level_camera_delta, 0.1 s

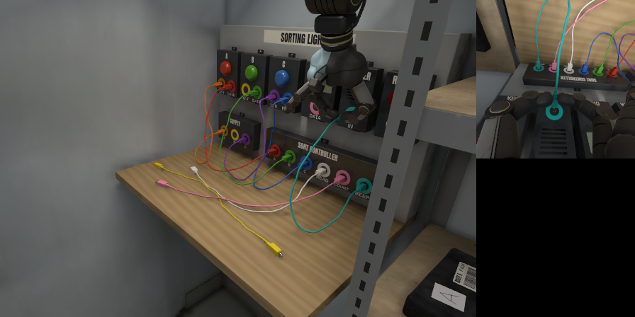R 241 197 695, 26 93 27, -70 -1 71, 6, tips 0 -17 157, 30 126 156, 0 13 160, -30 126 156. Camera 447, 1 40 92, 100 -3 0

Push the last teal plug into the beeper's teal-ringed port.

R507502506500502499494t500519488i500500500m500469478r500500500
